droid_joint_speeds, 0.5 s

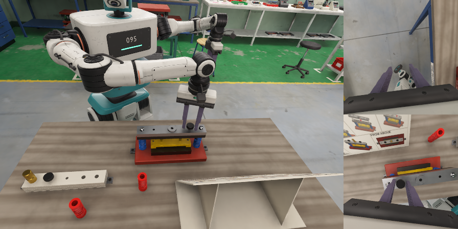R joints 95 3 -89 68 -86 93 118, 504 23 151, 0 0 -100, -80 -60 0, 37. L joints 127 102 -107 130 -83 109 -95, 270 420 179, 0 0 -100, 81 -58 0, 60. Torso joints 392. Base. Camera 804 -397 643, -53 54 -66, 67 74 7

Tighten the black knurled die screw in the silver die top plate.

[-0.02, 0.00, 0.03, 0.00, -0.03, 0.02, -2.01, 0.71, 0.00, 0.00, 0.00, 0.00, 0.00, 0.00, 0.00, 0.53, 0.000, 0.000, 0.000, 0.000]
